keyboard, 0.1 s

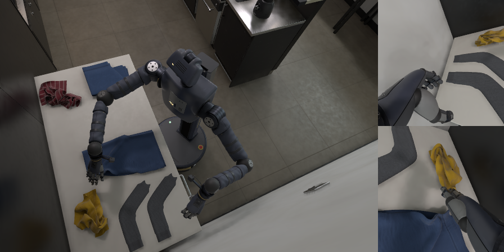R -361 1378 329, 16 95 25, -38 29 -88, 30, tips 55 104 75, 26 143 97, 4 153 102, -18 145 98, -40 123 85. L 134 1249 112, -16 98 6, 49 3 87, 69, tips 15 -5 125, 22 -89 125, 4 -89 125, -12 -90 122, -27 -88 110. Base. Camera 2252, 10 90 42, 99 -11 0

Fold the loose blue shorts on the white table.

R> a6 s3 k2 q2 j1
